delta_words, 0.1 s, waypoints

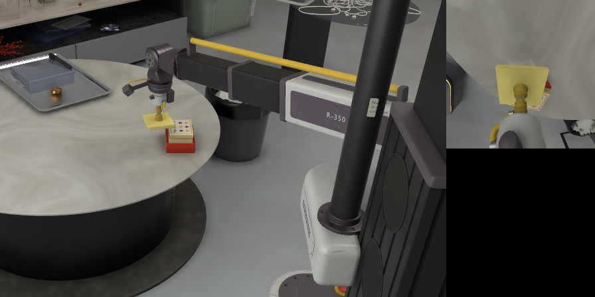R -124 830 1502, -1 100 0, -61 0 80, 0. Camera 935, 4 52 85, 100 -7 0

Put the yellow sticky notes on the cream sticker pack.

R right 52 down 3 away 42 cw 10
